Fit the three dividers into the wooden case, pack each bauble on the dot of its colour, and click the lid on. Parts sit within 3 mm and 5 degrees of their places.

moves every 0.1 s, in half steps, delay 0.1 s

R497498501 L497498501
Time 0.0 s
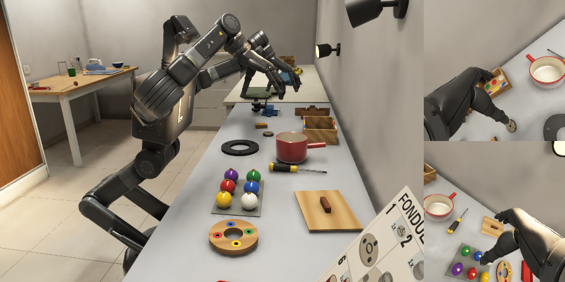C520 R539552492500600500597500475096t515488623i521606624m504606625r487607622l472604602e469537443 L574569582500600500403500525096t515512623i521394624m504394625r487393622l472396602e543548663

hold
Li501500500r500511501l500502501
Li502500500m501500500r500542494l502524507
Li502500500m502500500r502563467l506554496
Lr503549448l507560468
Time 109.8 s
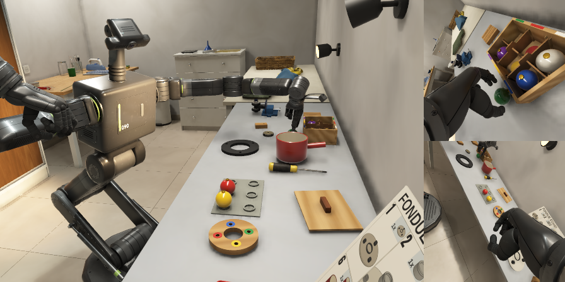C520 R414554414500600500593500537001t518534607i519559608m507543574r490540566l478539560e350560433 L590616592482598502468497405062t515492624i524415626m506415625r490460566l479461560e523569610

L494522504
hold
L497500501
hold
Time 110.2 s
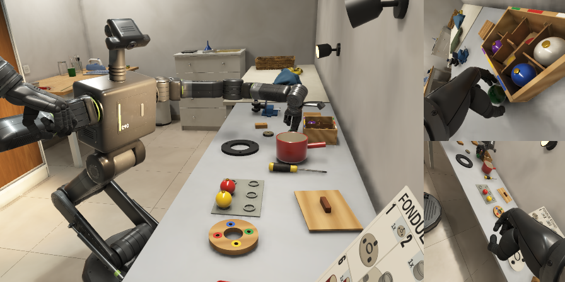C520 R414554414500600500593500537001t518534607i519559608m507543574r490540566l478539560e350560433 L589622593482598502468497405062t515492624i524415626m506415625r490460566l479461560e523572611

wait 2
Lt500497500i500501500m500503500
Lt500495500i500504500m500505500
Lt500495500m500505500
Lt500495500i500504500m500505500
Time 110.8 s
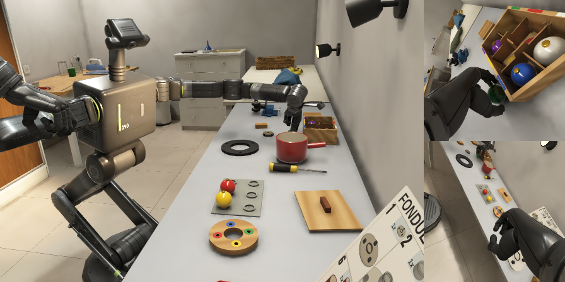C520 R414554414500600500593500537001t518534607i519559608m507543574r490540566l478539560e350560433 L589622592482598502468496405054t515488624i523418626m506419625r490460566l479461560e523572611

Lt500496500i500504500m500505500
Lt500496500i500505500m500505500
Lt500496500i500505500m500505500
Lt500501500i500506500m501500500
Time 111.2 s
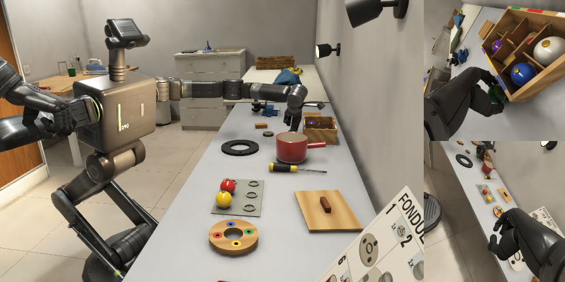C520 R414554414500600500593500537001t518534607i519559608m507543574r490540566l478539560e350560433 L589622592482598502468496405046t515485625i524423626m506424626r490460566l479461560e523572611

Lt500499500i500501500m500501500
Lt500494499i500502499m500503499r500500499l500500499
Lt501489499i500503499m500505499r500500497l501500497
hold
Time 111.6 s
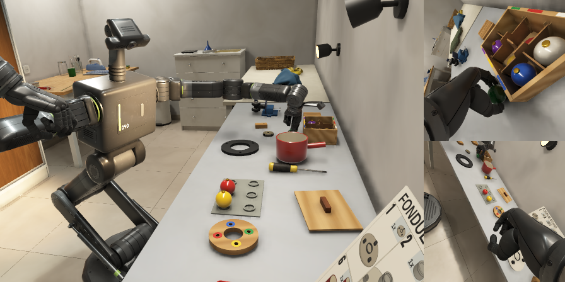C520 R414554414500600500593500537001t518534607i519559608m507543574r490540566l478539560e350560433 L589622592482598502468496405045t515484624i524424625m506424625r490460565l479461559e523572611

L499496502i499505500m500505499r500500497l501499497
L499482502r500500497l501500497e501484498
L499462502i499505499r500500497l500500498
L499438502r500500497l500500498
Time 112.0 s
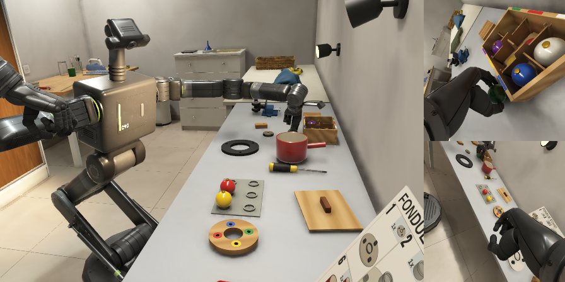C520 R414554414500600500593500537001t518534607i519559608m507543574r490540566l478539560e350560433 L589621592482598502468496405045t515484624i524424626m506424626r490460562l479461555e523571611

L497422501
L496412498498502499500r500499497l500499498
L489410490497504496500e498456508
L474422472491512491500e493456532
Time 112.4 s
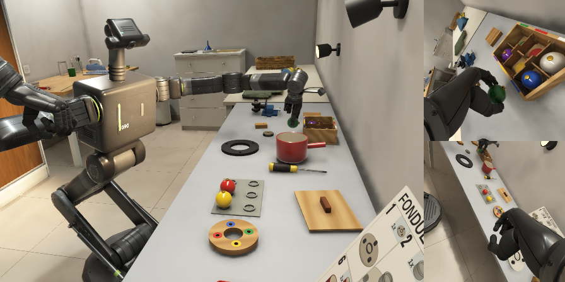C520 R414554414500600500593500537001t518534607i519559608m507543574r490540566l478539560e349560433 L589606592482598502468496406044t515484624i524425625m506425626r491460558l479460553e523565611

L457440452486522489500t500491499r499499499l500499498e489464550
L445462440480528486500e488474556
L438478435478530485500e484474557
L437486432478530485500r500499499e486480547
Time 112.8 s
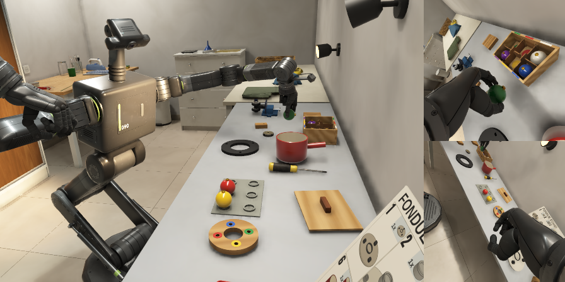C520 R414555414500600500593500537001t518534607i519559608m507543574r490540566l478539560e350560433 L581596582491599494454491412044t515484624i524425625m506425626r490459557l478459551e522558620

L437486432478530485500e487490540
L437490432477532484500e490502535
L438486430477532484500e490504531
L438486430477532484500e492502521
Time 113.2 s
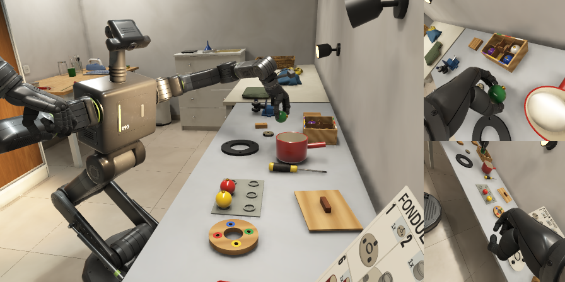C520 R414554414500600500593500537001t518534607i519559608m507543574r490540566l478539560e350560433 L568593566500598479433485428044t515484624i524425625m506425626r490458556l478459551e519555629

L440488431478530485500
L445492431479530483500
L447496430477532482500
L449498426477532484500
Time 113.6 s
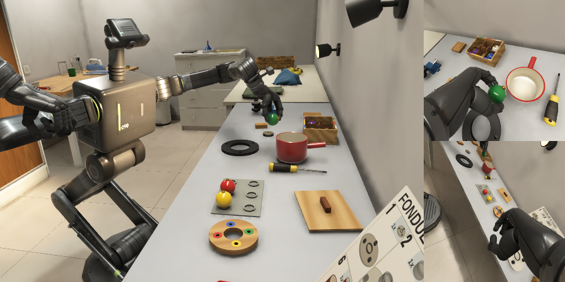C520 R414554414500600500593500537001t518534607i519559608m507543574r490540566l478539560e350560433 L558592553505594467419484443044t515484624i524425625m506425626r490458556l478459551e518556631

L454500426477530484500
L455504423478532485500
L460506423479532483500
L463510420477532482500
